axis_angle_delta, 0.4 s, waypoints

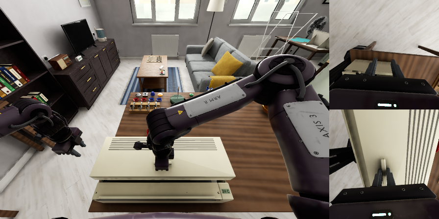R 315 13 235, -1 -1 -100, 100 0 -1, 12. L 384 428 211, 0 0 -100, 100 1 0, 40. Base. Head 0 45. Camera 137 5 753, 70 0 -71, 0 -100 0

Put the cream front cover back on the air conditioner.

right position: 0.0 0.0 -0.9; rotation: 0.28 -0.96 -0.09 0.3; gripper: 0.0
left position: 0.0 -0.2 0.1; rotation: 0.60 0.42 -0.69 0.2
base: 0.0 0.0 0.0
